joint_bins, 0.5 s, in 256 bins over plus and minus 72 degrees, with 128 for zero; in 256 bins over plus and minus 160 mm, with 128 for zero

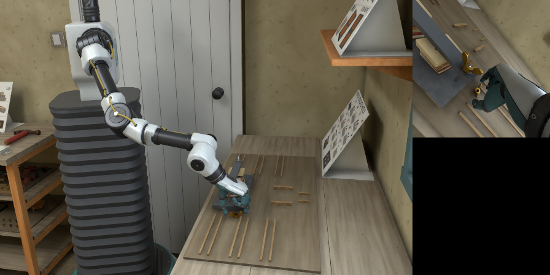R joints 17 44 57 59 -49 -29, 458 -587 835, 0 0 -100, 100 -2 0, 32, tips 14 14 124, 15 79 125, 7 43 74, -10 40 66, -21 39 60. Torso joints 440. Base. Camera 262 -1741 1486, 9 94 -32, 99 -11 -4

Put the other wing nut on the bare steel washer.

129 127 126 128 128 128 67 129 132 128 127 124 128 128 128 128 128 128 128 128 128 128 128 128 128 128
